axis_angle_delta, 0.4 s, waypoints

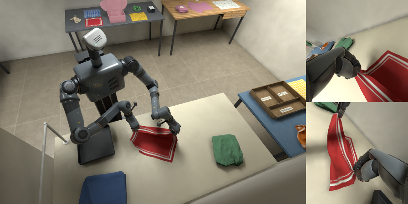R 362 66 144, -1 0 -100, 100 -1 -1, 0, tips 17 47 120, 25 58 125, 6 56 124, -13 52 121. L 572 279 164, -1 0 -100, -89 -45 1, 0, tips 19 -48 120, 25 -58 126, 6 -52 123, -14 -43 56. Base. Camera 869 -169 1252, -46 36 -81, 57 82 4

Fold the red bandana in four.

right position: 0.3 -0.5 1.2; rotation: -0.10 -0.04 -0.99 0.2; thumb: 0.6 2.8 -1.7; index: -0.2 -2.3 -1.1; middle: 0.0 -1.1 -0.5; ring: 0.0 0.0 0.0
left position: 0.5 -0.6 1.2; thumb: 0.4 -2.8 -1.6; index: -0.2 2.4 -1.1; middle: 0.0 1.5 -0.9; ring: 0.0 0.0 0.0
base: 0.0 0.0 0.0
